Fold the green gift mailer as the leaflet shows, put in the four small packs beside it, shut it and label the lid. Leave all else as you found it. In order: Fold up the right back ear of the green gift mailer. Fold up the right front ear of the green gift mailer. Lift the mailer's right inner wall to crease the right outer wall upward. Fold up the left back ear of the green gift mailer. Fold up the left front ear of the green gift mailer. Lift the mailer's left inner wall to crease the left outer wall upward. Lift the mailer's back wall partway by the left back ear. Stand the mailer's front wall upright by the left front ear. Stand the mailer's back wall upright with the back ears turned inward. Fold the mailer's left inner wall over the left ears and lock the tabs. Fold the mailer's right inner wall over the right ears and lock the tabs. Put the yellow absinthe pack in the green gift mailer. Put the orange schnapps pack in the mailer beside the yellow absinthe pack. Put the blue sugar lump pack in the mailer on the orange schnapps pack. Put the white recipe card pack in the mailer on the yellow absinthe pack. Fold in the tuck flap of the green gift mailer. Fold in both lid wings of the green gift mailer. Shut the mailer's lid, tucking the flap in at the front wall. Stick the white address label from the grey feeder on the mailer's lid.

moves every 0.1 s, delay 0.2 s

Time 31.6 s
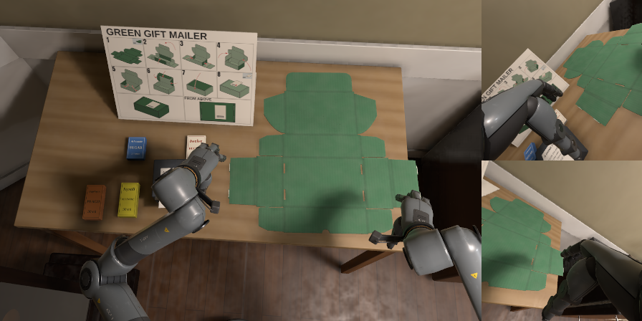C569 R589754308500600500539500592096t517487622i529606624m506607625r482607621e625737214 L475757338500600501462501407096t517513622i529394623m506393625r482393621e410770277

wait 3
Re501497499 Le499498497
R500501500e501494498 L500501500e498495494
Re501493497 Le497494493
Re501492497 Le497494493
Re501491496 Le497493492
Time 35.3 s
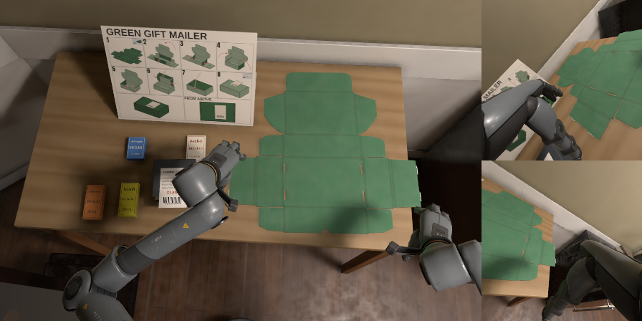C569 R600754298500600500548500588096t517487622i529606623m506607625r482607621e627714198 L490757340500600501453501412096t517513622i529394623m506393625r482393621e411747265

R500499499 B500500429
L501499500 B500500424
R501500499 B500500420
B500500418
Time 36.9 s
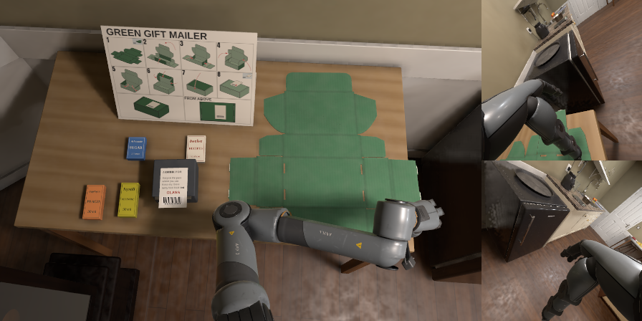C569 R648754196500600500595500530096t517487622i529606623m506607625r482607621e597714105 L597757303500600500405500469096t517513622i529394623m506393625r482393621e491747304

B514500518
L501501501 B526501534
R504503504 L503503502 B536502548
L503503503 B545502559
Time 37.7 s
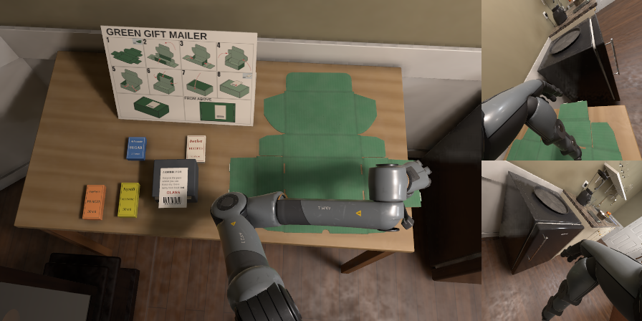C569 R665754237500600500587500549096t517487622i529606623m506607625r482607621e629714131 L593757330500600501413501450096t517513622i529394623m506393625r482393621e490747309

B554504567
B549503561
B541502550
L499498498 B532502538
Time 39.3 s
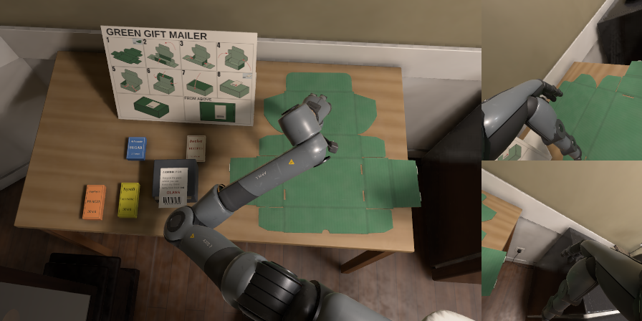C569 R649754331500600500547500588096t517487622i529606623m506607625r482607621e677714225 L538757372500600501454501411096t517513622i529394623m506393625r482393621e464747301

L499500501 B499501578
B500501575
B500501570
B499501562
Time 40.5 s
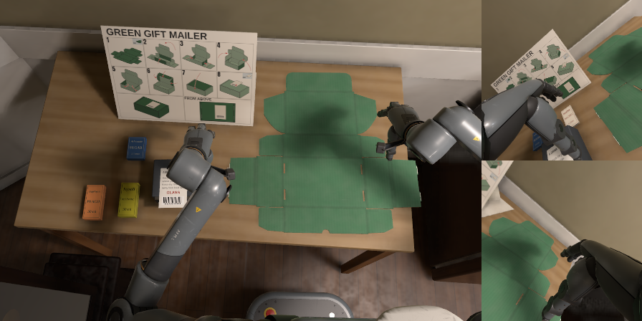C569 R590754364500600500503500600096t517487622i529606623m506607625r482607621e660714285 L472757352500600501497501400096t517513622i529394623m506393625r482393621e436747253

hold
hold
hold
L500500500
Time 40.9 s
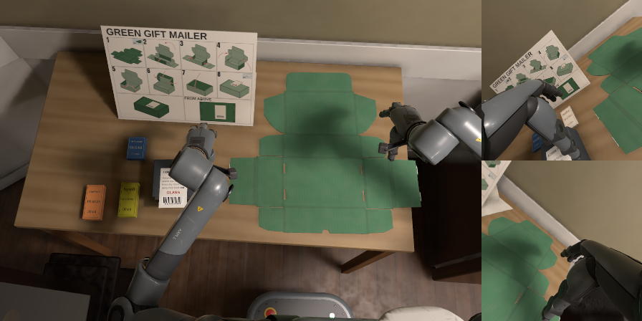C569 R591754364500600500504500600096t517487622i529606623m506607625r482607621e660714284 L473757352500600501497501400096t517513622i529394623m506393625r482393621e436747253

R500500500
hold
B500500500
R499500499500500501500
R497501497499500503500
R494503495497500505500
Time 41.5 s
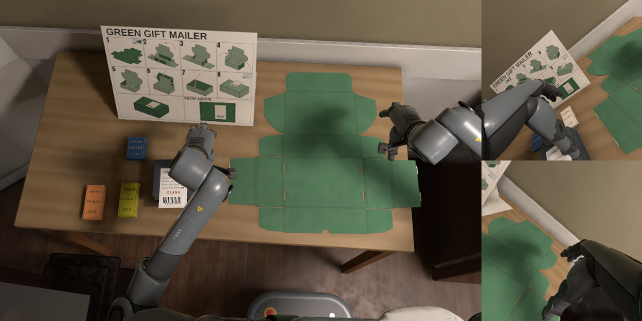C569 R591754364500600500504500600096t517487622i529606623m506607625r482607621e660714284 L473757352500600501497501400096t517513622i529394623m506393625r482393621e436747253

R490504493495500507500
R487505490494500509500
R484505488493500511500e502503497
R481505485492500514500e501504497
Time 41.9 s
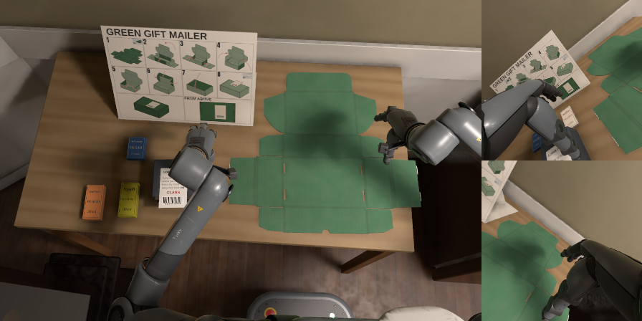C569 R587756362492600495504505600096t517487622i529606623m506607625r482607621e660715284 L473757352500600501497501400096t517513622i529394623m506393625r482393621e436747253

R479503484491501517500e501506496
R476501483489502519500e502508495
R475497482488503521500e501509495
R474494482486504523500e501510494
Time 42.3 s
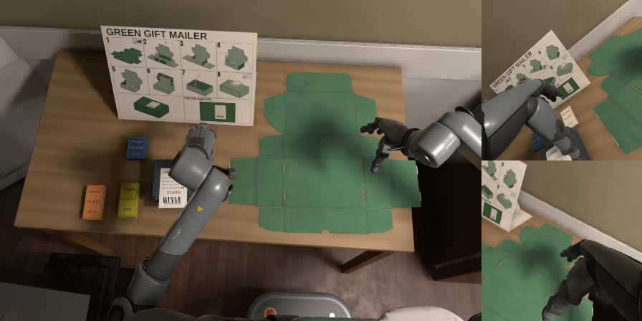C569 R578757355470594483502518598096t517487622i529606623m506607625r482607621e661718283 L473757352500600501497501400096t517513622i529394623m506393625r482393621e436747253

R475489483485505525500e501511493
R476484485483506527500e502511492
R478480488482508529500e502512491
R481476492480510530500e502512490
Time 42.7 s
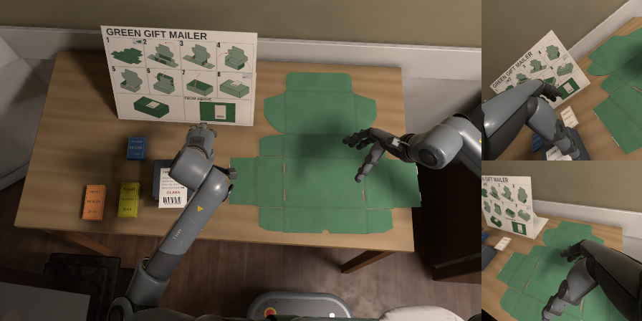C569 R565753347439573469498538592096t517487622i529606623m506607625r482607621e661721280 L473757352500600501497501400096t517513622i529394623m506393625r482393621e436747253

R486472497478512531500e501514489
R492468504477513532500e501515489
R500467511475515533500e501515488
R508469519473517534500e501515486
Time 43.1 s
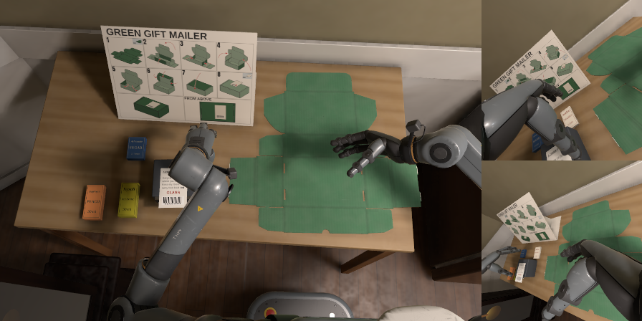C569 R557741344410528465489562578096t517487622i529606623m506607625r482607621e662726276 L473757352500600501497501400096t517513622i529394623m506393625r482393621e436747253

R517472526472519534500e501515485
R527477532470520534500e501515484
R536484537468520535500e500515484
R544494541467521535500e499515484
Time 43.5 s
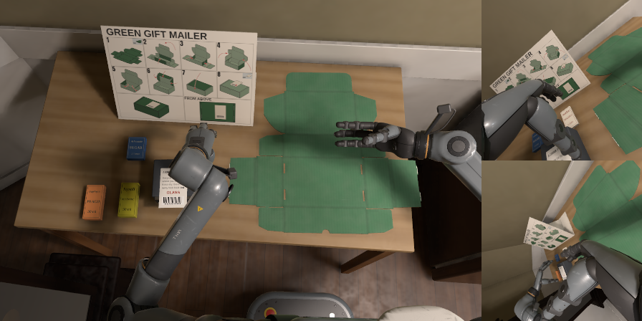C569 R561726354405471491471579555096t517487622i529606623m506607625r482607621e662732271 L473757352500600501497501400096t517513622i529394623m506393625r482393621e436747253

R550504541467521534500e498516484
R554513539467520535500e497517483
R555522536467520535500e496517484
R554531531467519535500e494518484
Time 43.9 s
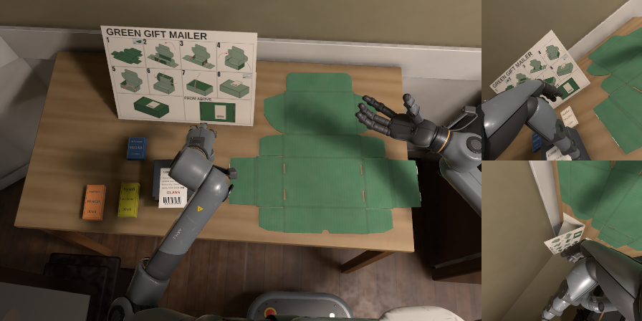C569 R582723373435436540442576529096t517487622i529606623m506607625r482607621e662738264 L473757352500600501497501400096t517513622i529394623m506393625r482393621e436747253

R550538524469517535500e492519484
R544544518470515535500e490520485
R536549512470513535500e488521485
R527553506471511535500e487521486
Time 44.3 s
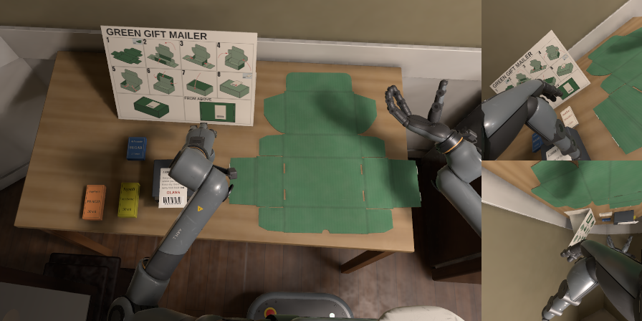C569 R606737387484443581414549517096t517487622i529606623m506607625r482607621e660745258 L473757352500600501497501400096t517513622i529394623m506393625r482393621e436747253

R518555501471509534500e486519487
R508556498470507532500e485518490
R497556497468504531500
R484554496466499529500e487512502
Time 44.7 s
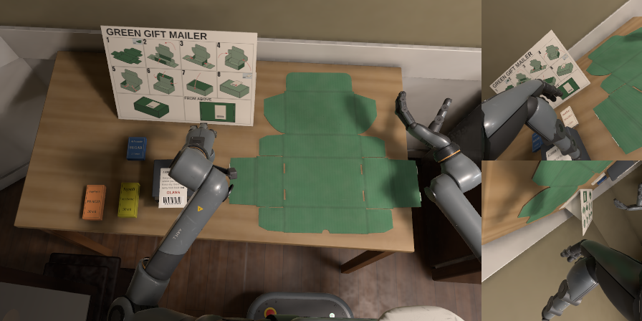C569 R618761389517484597402508518096t517487622i529606623m506607625r482607621e656753252 L473757352500600501497501400096t517513622i529394623m506393625r482393621e436747253

R475547497465494524500e490506512
R470535498466490518500e493500521
R472522498469489512500e496494526
R477512498472488507500e498490528
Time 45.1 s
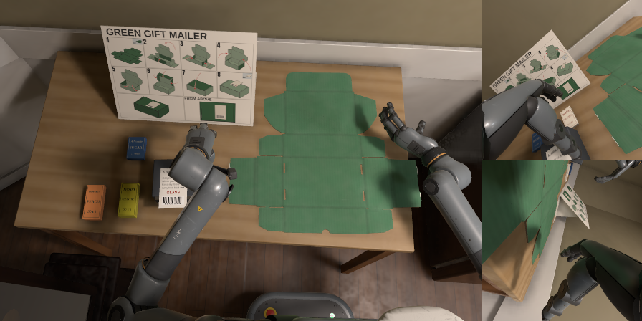C569 R610785388510538592404479519096t517487622i529606623m506607625r482607621e650757253 L473757352500600501497501400096t517513622i529394623m506393625r482393621e436747253

R483505496474488503500e499487529
R487500495476489501500e500486528
R491497494478490499500e500485526
R495494493480491498500e499485524
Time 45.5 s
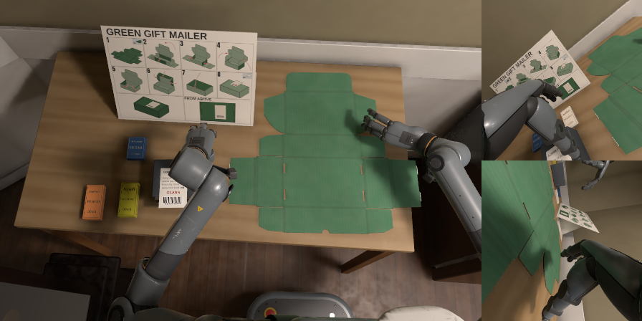C569 R600791386491572569404476512096t517487622i529606623m506607625r482607621e649754264 L473757352500600501497501400096t517513622i529394623m506393625r482393621e436747253

R498491492482493498500
R499490492484494498500
R501489492485494497500
R501489492487494497500
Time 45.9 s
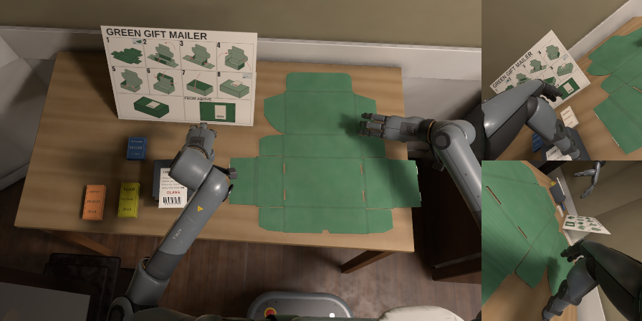C569 R598789382486588545402481507096t517487622i529606623m506607625r482607621e649748275 L473757352500600501497501400096t517513622i529394623m506393625r482393621e436747253

R502489493488495498500
R503490493490497498500
R502491494492497498500
R502492495494498498500
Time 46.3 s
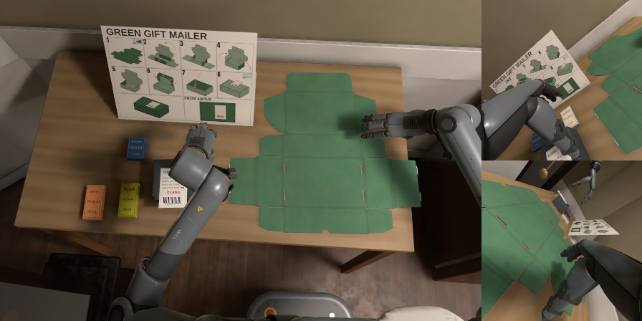C569 R599784378486595527401485502096t517487622i529606623m506607625r482607621e648742281 L473757352500600501497501400096t517513622i529394623m506393625r482393621e436747253

R502494497495498499500
R501496498497499499500
hold
hold
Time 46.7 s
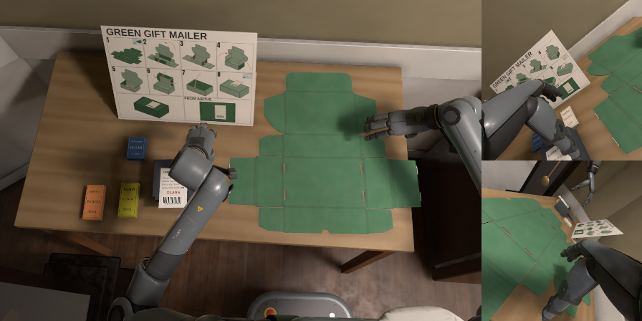C569 R600782376488598518401488500096t517487622i529606623m506607625r482607621e648739284 L473757352500600501497501400096t517513622i529394623m506393625r482393621e436747253

hold
Lm500501500
Lm500515500r501508501
Lm500547486r503537497
Li500501500m500555466r505562472
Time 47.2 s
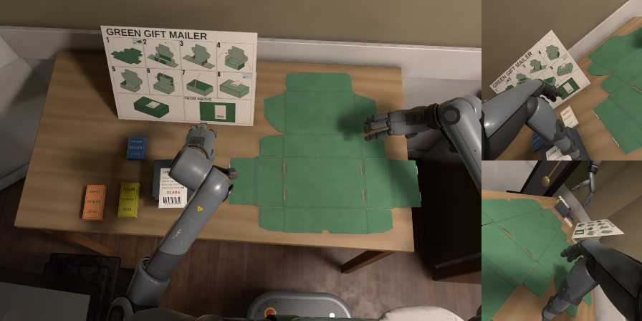C569 R600781376488598518401488500096t517487622i529606623m506607625r482607621e648739284 L473757352500600501497501400096t517513622i529394623m506394625r482393621e436747253

Lm500543454r504555453
Lm500519464r502529451
Lr500506472
hold
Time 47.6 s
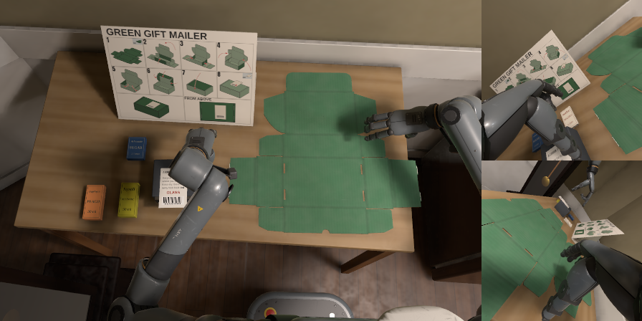C569 R600781376488598518401488500096t517487622i529606623m506607625r482607621e648739284 L473757352500600501497501400072t517513622i529395624m506453586r487458586e436747253

Lr500500497
Rm500499500 Lr500500498
Rm500485500r501492501
Rm500453486r503463497
Ri500499500m500445466r505438472
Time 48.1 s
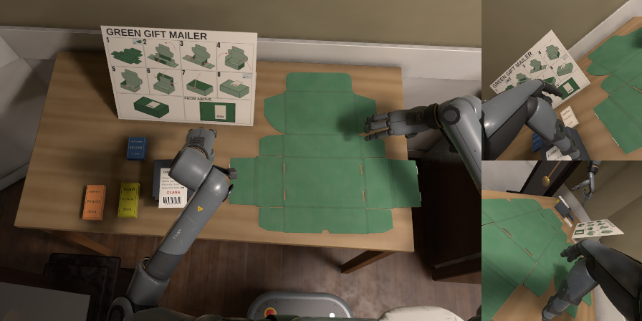C569 R600781376488598518401488500096t517487622i529606623m506606625r482607621e648739284 L473757352500600501497501400071t517513622i529395624m506456575r487460567e436747253

Rm500457454r504446451
Rm500481464r502472455
Rr500493475
hold
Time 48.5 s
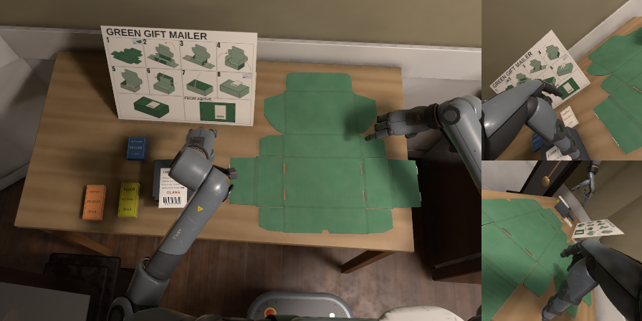C569 R600781376488598518401488500072t517487622i529605624m506547586r487542585e648739284 L473757352500600501497501400071t517513622i529395624m506456575r487460567e436747253

Rr500500494
R500509499500500498500t500505502i499490502 L511504499500501500500t500495502i499510502
R500526499500501493500t500511502i499484500 L532513497500503500500t500489502i498516500
R500540499499501491500i499485498 L546519496501505500500t500489501
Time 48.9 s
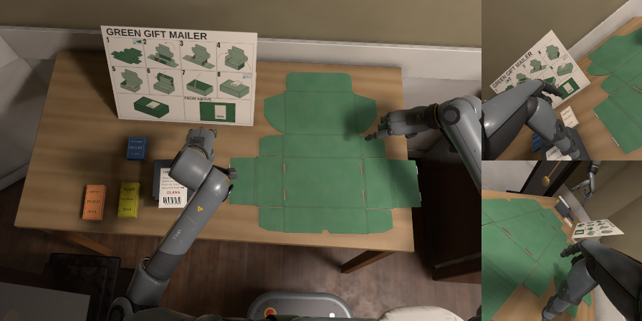C569 R600782376489598518401488500071t517487622i529605624m506544575r487540569e648739284 L473757352500600501497501400071t517513622i529395624m506456575r487460567e436747253

R500544499499501493500t500511500i499489492 L551520496501505500500t500489500i500505500
R500533499500501496500t500510496i499489486 L551520496500505500500t500496500i500501499
R500516499t500511491i499489488 L550520495500505499500t500495498i500501499
Rt500512485i499490492 L550521494501506499500t500495501i500506499m500500499
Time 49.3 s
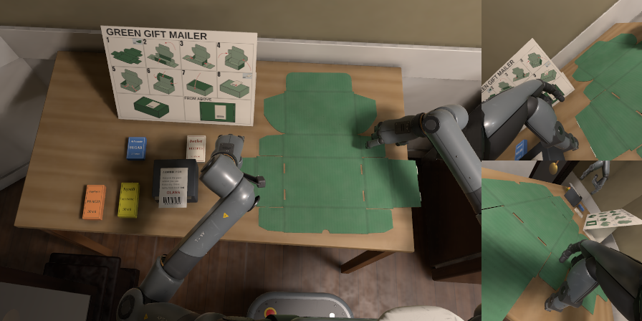C569 R600798375499599517400499502047t517501624i527585620m506544575r487540567e645742285 L493765351500600501490501400050t517499623i528410624m506456575r487460567e440751257

Rt500510487i500497497 L550521495501506499500t500498500i500500499
Rt500510492i500497499 L551520496501505499500t500500499i500499500
Rt500501502i500496499m500500499 L551520496501505500500
Rt500508500i499488497m500500497r500500497 L550522495500505500500m500500501
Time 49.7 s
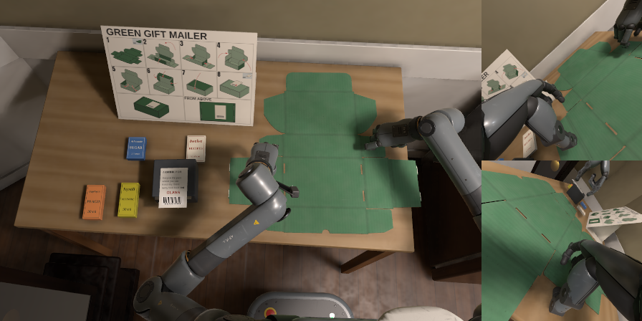C569 R600800375500599517400500502027t517515609i526574609m506544575r487540567e644743284 L514774349500600502482502402044t517496624i527413623m506456574r487460567e448756262

Rt500501499i500499500m500500499r500500499 L548525495500505499500
Rt501510495i500494498m500500499r500500499 L537532496501504499500
Rt500499499i501506502m500500502r500500502 L522543498
Rt500498500 L509542499500501499500
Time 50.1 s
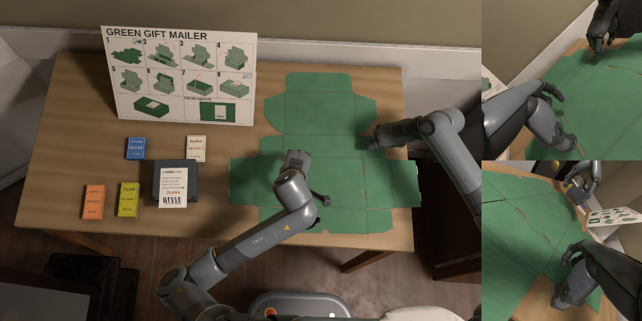C569 R600800375500599517400500502018t517521609i526568608m506544573r487540565e644743284 L535784347501600502475502403046t517496622i527411623m506456575r487460567e459761268

Rr500500501 L502530499
L499516499
hold
hold
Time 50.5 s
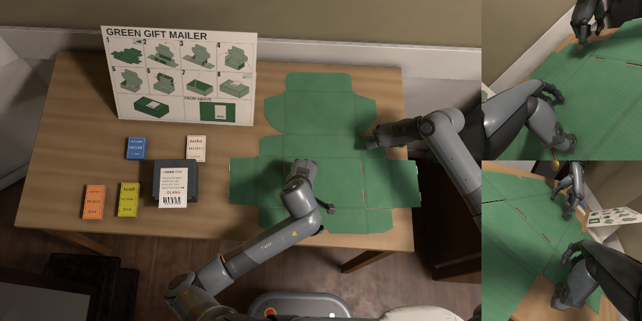C569 R600800375500599517400500502021t517520608i526572609m506544575r487540567e644743284 L539799347501600502474503403046t517497622i527411623m506456575r487460567e463765265

L499504500
hold
hold
hold
hold
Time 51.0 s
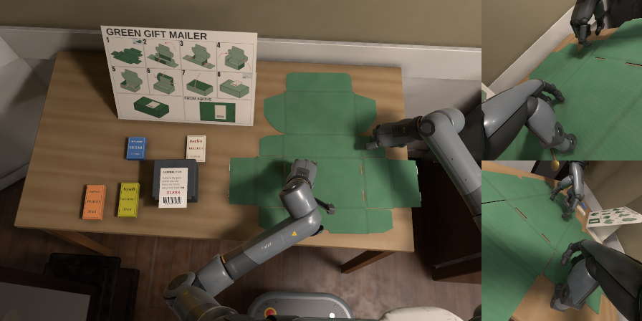C569 R600800375500599517400500502021t517520608i526572609m506544575r487540567e644743284 L540799347501600502474502403046t517496622i527411623m506456575r487460567e463765265

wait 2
Ri499493503
Ri499487494
Ri499487494
Ri499488493
Ri499489492
Ri499490492
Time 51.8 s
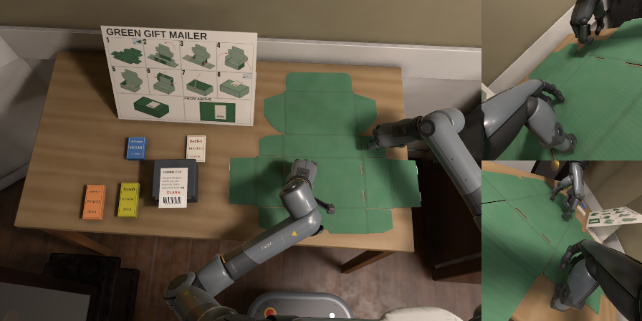C569 R600800375500599517400500502015t517520608i525560605m506544575r487540567e644743284 L540799347501600502474502403046t517496622i527411623m506456575r487460567e463765265

Ri499490492
Ri500492494
Ri500492494
Ri500492494
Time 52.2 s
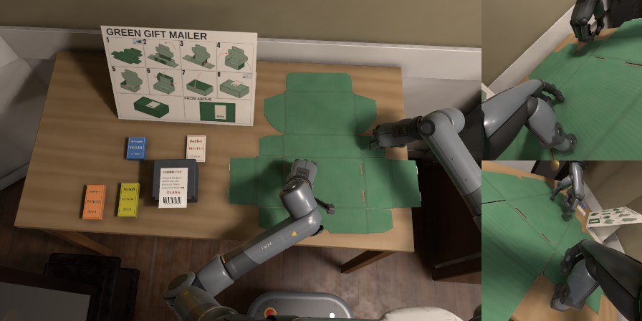C569 R600800375500599517400500502009t517520608i524547595m506544575r487540567e644743284 L540799347501600502474502403046t517496622i527411623m506456575r487460567e463765265

Ri500493494 Lt501500501
Ri500493494
R500501500i500494495 L499505500
R500504500i500496496 L499509500e497499499
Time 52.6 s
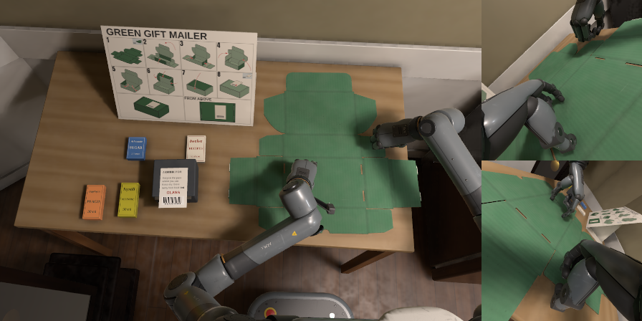C569 R600800375500599517400500502004t517520608i524537588m506544575r487540567e644743284 L540799347501600502474502403046t517496622i527411623m506456575r487460567e463765265

R500508501 L499513499
R500511501 L498513499
R499511502 Lt502499500
R499508501
